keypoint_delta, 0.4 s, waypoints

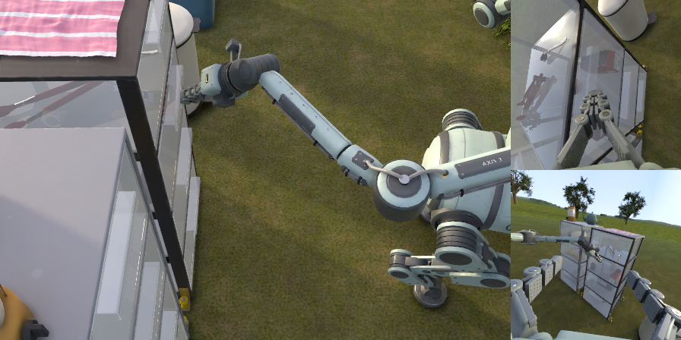R 303 618 1101, -79 7 -61, -60 5 80, 116. L -158 854 840, -64 67 37, 77 56 30, 0. Camera 1045, -1 80 60, 100 1 0

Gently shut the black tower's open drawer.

L495500500503503502496498499
